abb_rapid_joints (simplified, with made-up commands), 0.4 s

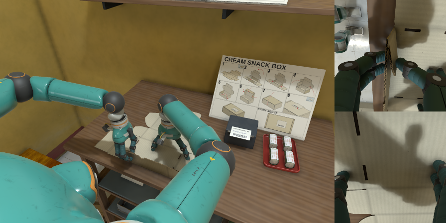R joints 76 25 -62 64 69 -87 -39, 540 -59 16, 0 0 -100, 0 100 0, 126, tips 0 -75 146, 12 74 147, -12 74 147. L joints 83 44 -80 100 84 -74 -108, 435 64 53, -2 -11 -99, 100 -1 -2, 11, tips 0 17 145, 12 -10 146, -12 -12 146. Torso joints 478. Base. Camera -14 -330 676, 72 36 -59, 42 -91 -4
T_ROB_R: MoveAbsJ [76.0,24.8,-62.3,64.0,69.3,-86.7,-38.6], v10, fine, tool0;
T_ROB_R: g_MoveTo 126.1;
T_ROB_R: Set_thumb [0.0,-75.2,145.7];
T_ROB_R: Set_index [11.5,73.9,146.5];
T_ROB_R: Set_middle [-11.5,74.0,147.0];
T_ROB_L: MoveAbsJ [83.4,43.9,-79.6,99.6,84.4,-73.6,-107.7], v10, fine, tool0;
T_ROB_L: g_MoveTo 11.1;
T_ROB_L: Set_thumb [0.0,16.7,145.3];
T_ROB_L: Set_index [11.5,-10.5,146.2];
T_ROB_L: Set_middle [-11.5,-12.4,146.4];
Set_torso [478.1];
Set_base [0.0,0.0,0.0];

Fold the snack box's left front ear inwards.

T_ROB_R: MoveAbsJ [75.9,23.7,-63.3,62.4,68.8,-86.7,-39.1], v30, fine, tool0;
T_ROB_R: g_MoveTo 117.2;
T_ROB_R: Set_thumb [0.0,-69.4,147.6];
T_ROB_R: Set_index [11.5,70.9,147.8];
T_ROB_R: Set_middle [-11.5,67.8,148.7];
T_ROB_L: MoveAbsJ [83.7,44.1,-79.4,99.2,84.7,-73.8,-108.2], v10, fine, tool0;
T_ROB_L: g_MoveTo 16.3;
T_ROB_L: Set_thumb [0.0,19.8,145.3];
T_ROB_L: Set_index [11.5,-13.5,146.2];
T_ROB_L: Set_middle [-11.5,-15.4,146.4];
Set_torso [477.0];
Set_base [0.0,0.1,0.0];
